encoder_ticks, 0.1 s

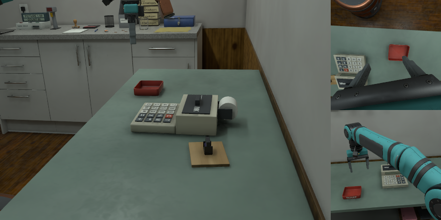R joints -34 7 79 0 94 19, 615 368 226, 0 0 -100, -25 97 0, 88. Camera 902 -825 412, -14 92 -36, 99 13 -3
1666,2129,2952,2049,3112,2267,88

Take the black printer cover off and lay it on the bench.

1720,2141,2953,2047,3093,2072,83
